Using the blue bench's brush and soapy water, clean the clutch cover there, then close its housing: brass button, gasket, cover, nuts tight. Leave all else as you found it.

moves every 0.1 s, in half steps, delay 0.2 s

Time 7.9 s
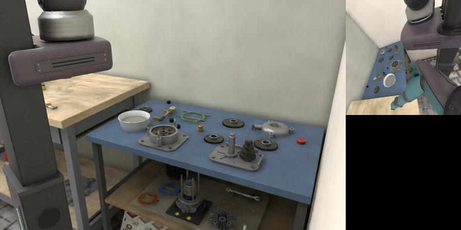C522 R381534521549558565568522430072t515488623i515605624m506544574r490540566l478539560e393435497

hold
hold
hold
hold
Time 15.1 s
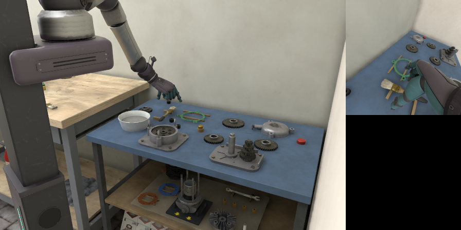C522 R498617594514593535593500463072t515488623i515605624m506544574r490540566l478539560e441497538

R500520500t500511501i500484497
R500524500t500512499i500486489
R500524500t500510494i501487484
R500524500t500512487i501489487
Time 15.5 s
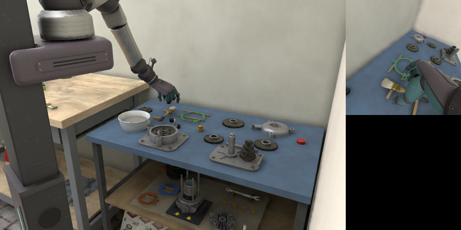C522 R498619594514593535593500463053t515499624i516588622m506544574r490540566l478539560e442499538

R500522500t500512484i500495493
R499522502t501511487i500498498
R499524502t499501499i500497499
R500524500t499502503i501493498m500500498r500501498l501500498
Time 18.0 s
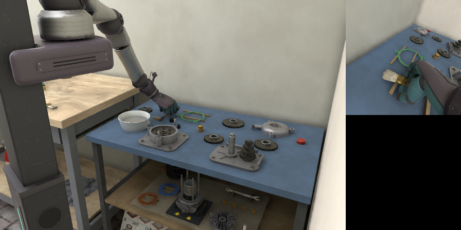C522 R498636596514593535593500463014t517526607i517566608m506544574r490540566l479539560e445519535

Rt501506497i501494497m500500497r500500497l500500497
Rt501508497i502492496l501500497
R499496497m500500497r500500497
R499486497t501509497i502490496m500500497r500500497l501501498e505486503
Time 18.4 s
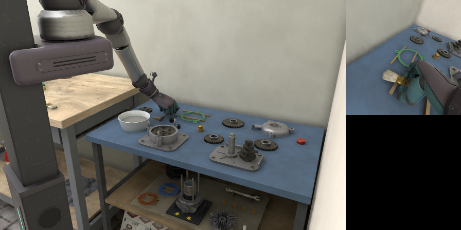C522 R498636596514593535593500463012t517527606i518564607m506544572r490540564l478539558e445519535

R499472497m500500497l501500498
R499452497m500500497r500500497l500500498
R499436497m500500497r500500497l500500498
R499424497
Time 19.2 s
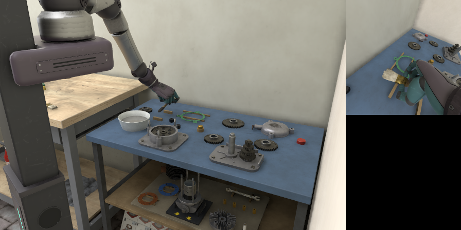C522 R498622596514593535593500463011t518528607i518564607m506544565r490541558l478540553e443505538

R499478497
hold
Rt500509495r499501499
hold
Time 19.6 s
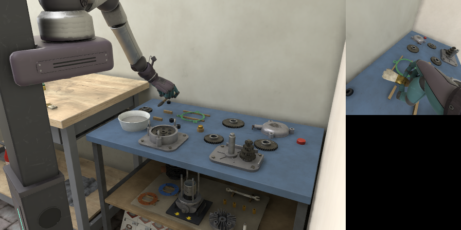C522 R498616596514593535593500463011t518528607i518564607m506545563r490542557l478542551e442498538

hold
hold
R501496498t500507496i501492497r500501499
Rt500504497i500494498e504502501
Rt500503498i500495499r500501500e503502499
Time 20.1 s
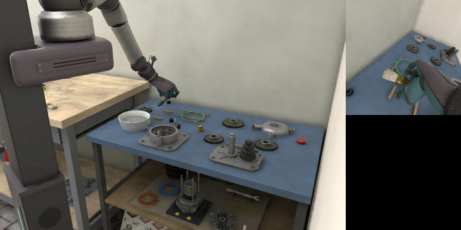C522 R498616596514593535593500463011t518528607i518564608m506545563r490542556l478542551e442498538

Re506502499
Rt499503498i501495498l500500501e501502498
Re499502497
Re499502497
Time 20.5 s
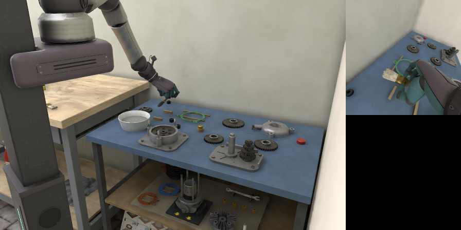C522 R498616596514593535593500463012t518528607i518564608m506545563r490543556l478542551e442498538

Rt500504497l501500500e498502496
R499496497i501494497e498504496
Re499506494
Re500506493
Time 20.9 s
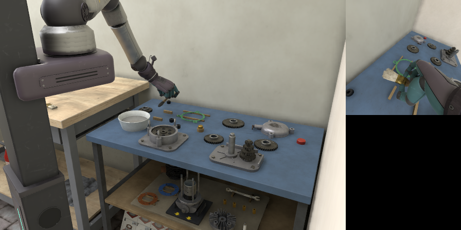C522 R498616596514593535593500463012t518528607i518564608m506545563r490543556l478542551e442498538

Re501508491
Ri501493498e500508490
Rt499505497e500510490
Re501510488
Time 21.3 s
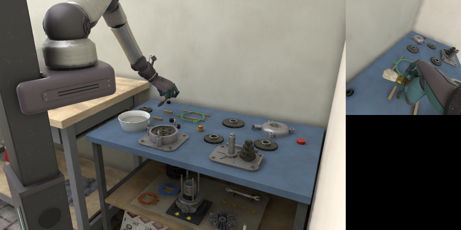C522 R498616596514593535593500463011t518528607i518564608m506545563r490543556l478542551e442499537

Ri501493497e502510487
Re502512487
R499498497e502512487
Re502512489
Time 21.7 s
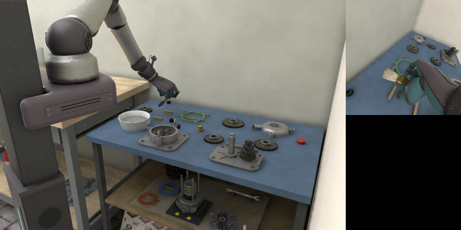C522 R498616596514593535593500463011t517528607i518564608m506545563r490543556l478542551e442500535

Re502510489
Re503510492
R501500496e502510494
R499500497e501508496
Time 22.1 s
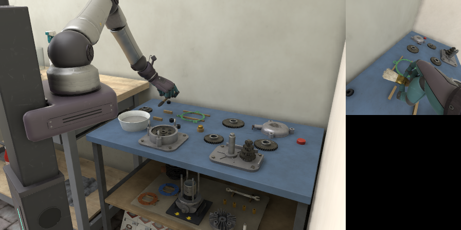C522 R498616596514593535593500463011t517528607i518564608m506545563r490543556l478542551e442501533

Re501508498
hold
hold
hold
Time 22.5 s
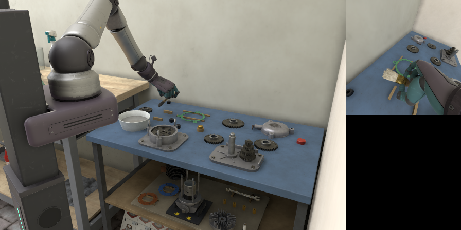C522 R498616596514593535593500463011t517528607i518564608m506545563r490543556l478542551e442502532

R499486494499496502500
R496472492494490501500
R487460484488476504500
R478460475478460504500
R467468463469444506500
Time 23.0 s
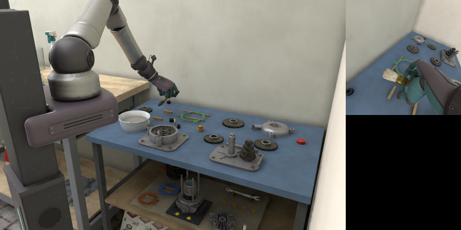C522 R498614595513593534594500465011t517528607i518564608m506545563r490543556l478542551e442501531

R460480456462434503500
R453490451460428499500e514454468
R449494451457426495500
R447498450458426491500
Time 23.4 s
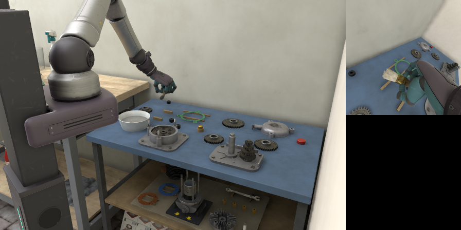C522 R492609590502598521600500493011t517528607i518564608m506545563r490543556l478542551e444491525

R447498450458426486500
R445500449461424483500
R444500448464424478500
R443500445466426475500e445482489
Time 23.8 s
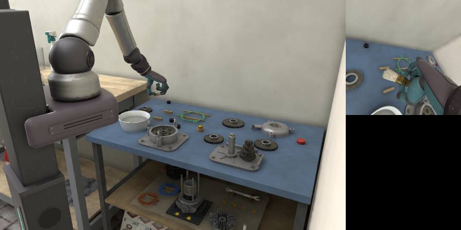C522 R483609581503600496593499537011t517528607i518564608m506545563r490543556l478542551e444485521

R440502445470426470500e435486490
R442504444472426467500e429492491
R444510443477426463500e428500495
R448522445481428463500
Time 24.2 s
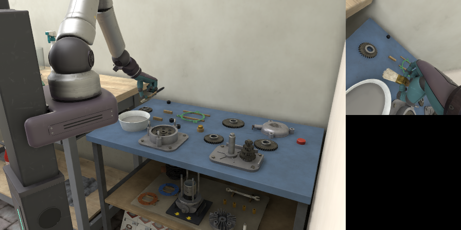C522 R474609572522595480568499574011t517528607i518564608m506545563r490543556l478542551e435481519

R453538451486432464500
R464556464492448473500
R477566480495466482500
R490564491
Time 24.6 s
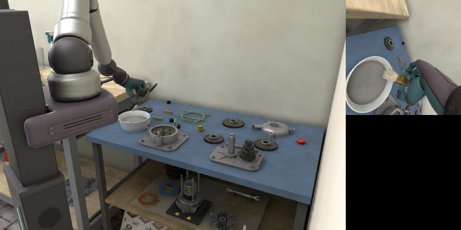C522 R467612563550585484531499595011t517528607i518564608m506545563r490543556l478542551e424482519

R498556496
R499538497
R499524497
hold
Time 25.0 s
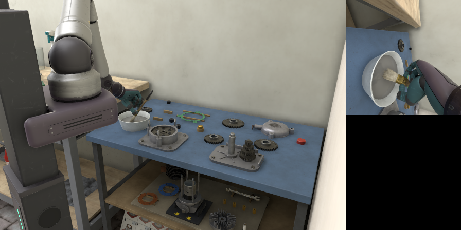C522 R464622561559580490516500599011t517528607i518564608m506545563r490543556l478542551e422492526

hold
hold
R499484497e491488492
R499466497e491472482
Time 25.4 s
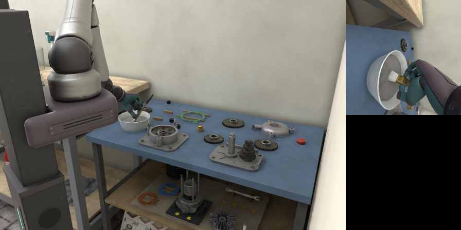C522 R464626561559580490516500599011t517528607i518564608m506545563r490543556l478542551e423495527

R499442497e492452468
R505426496e496436459
R521410495e505424446
R540400491501502498500
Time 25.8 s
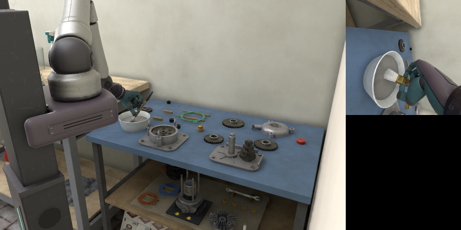C522 R464621561559580491516500599011t517528607i518564608m506545563r490543556l478542551e422491525

R572408486499504497500
R600428481499506494500
R621456478499508494500
R633476479500508493500e563494499
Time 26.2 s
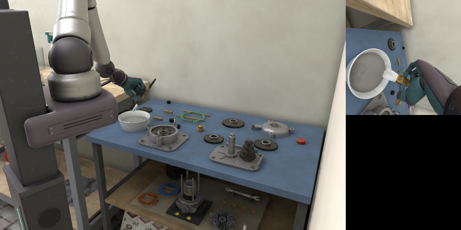C522 R470606560559580490517499599011t517528607i518564608m506545563r490543556l478542551e424478515

R635490478499508494500
R637496476499510494500
R637498476499510494500
R637500476500510493500e575518507
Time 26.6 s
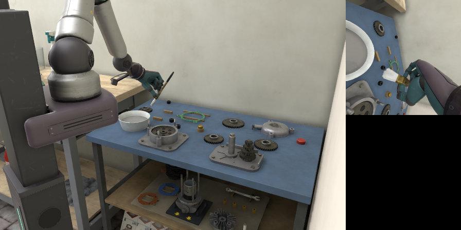C522 R491600556561578487521500598011t517528607i518564608m506545563r490543556l478542551e435475513

R637500476498508492500t499504498e576522505
R637498476498508492500e573522503
R637498476499508494500e576524498
R637498476499508494500t499505497i502492496e584524489
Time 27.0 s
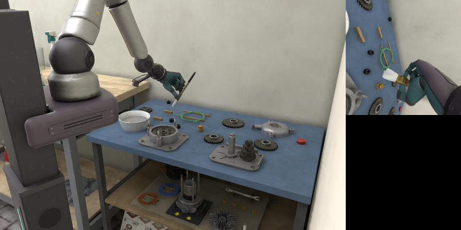C522 R512600553563576483526500596011t517528607i518564608m506545563r490543556l478542551e449478514

R637498476499508494500e594524482
R637498476499508494500t500506497i502491496e601524472
R637498476500508493500e601526465
R635498475500508493500t500508496i501490495e596532466
